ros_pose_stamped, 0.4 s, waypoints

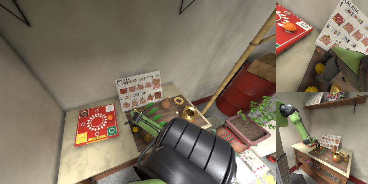R 429 -396 793, -1 0 -100, 79 -61 -1, 36, tips 15 19 125, 24 69 125, 6 70 125, -10 40 66. Base. Head -50 45. Camera 102 -63 1591, 46 -54 -71, -77 -64 0
pose: {position: {x: 0.4294, y: -0.3959, z: 0.7927}, orientation: {x: -0.897, y: -0.443, z: 0.003, w: 0.002}}
gripper: {position: 0.0360}
thumb: {thumb_x: 0.0151, thumb_y: 0.0186, thumb_z: 0.1247}
index: {index_x: 0.0241, index_y: 0.0689, index_z: 0.1254}
middle: {middle_x: 0.0062, middle_y: 0.0702, middle_z: 0.1252}
ring: {ring_x: -0.0100, ring_y: 0.0402, ring_z: 0.0658}
base: {forward: 0.0000, left: 0.0000, turn_left: 0.000}
head: {pan: -0.872, tilt: 0.784}

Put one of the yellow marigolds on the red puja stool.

pose: {position: {x: 0.4293, y: -0.3961, z: 0.7936}, orientation: {x: -0.897, y: -0.443, z: 0.003, w: 0.002}}
gripper: {position: 0.0183}
thumb: {thumb_x: 0.0161, thumb_y: 0.0289, thumb_z: 0.1226}
index: {index_x: 0.0234, index_y: 0.0668, index_z: 0.1243}
middle: {middle_x: 0.0062, middle_y: 0.0642, middle_z: 0.1242}
ring: {ring_x: -0.0100, ring_y: 0.0402, ring_z: 0.0627}
